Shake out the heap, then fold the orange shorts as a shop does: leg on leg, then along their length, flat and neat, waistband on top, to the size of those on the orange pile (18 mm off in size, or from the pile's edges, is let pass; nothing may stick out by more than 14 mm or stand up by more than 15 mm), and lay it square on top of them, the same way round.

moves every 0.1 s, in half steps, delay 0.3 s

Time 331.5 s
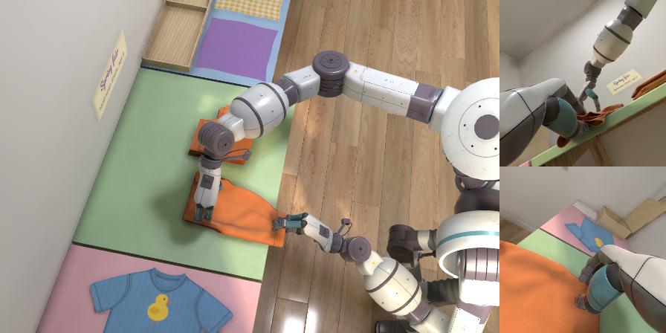C558 R488893453500600500470500405030t521533653i530583654m506583654e580841550 L544904446409539518538592492000t519453654i529433656m506435655e688939364

R499510498
R499520498
R500526500
R500528500
R500526500
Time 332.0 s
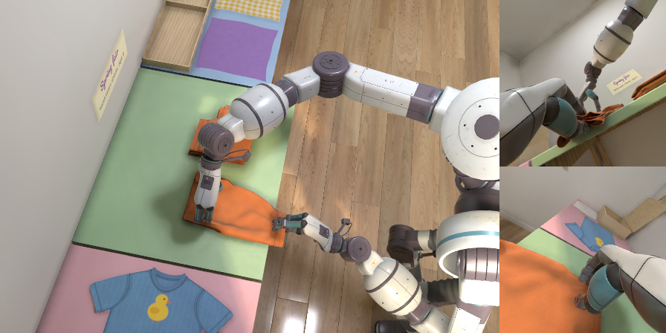C558 R488894453500600500470500405030t521533653i530583654m506583654e580841550 L544904446409539518538592492000t519453654i529433656m506435655e688939364

R500520500
R500516500
hold
R500504500m500500501e497494499
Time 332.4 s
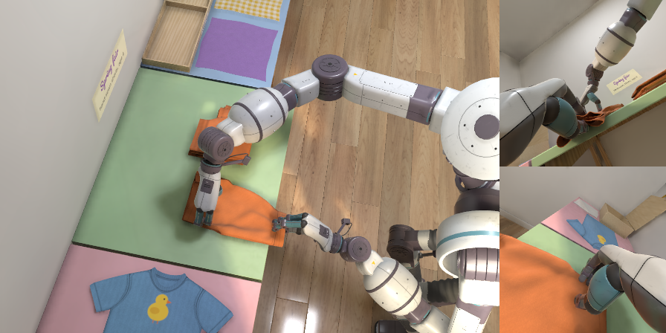C558 R488899453500600500470500405030t521533653i530583654m506583654e581844549 L544904446409539518538592492000t519453654i529433656m506435655e688939364

R500482500i501501501e496480502
R502460499
R507456497500504500500
R515468493500506500500
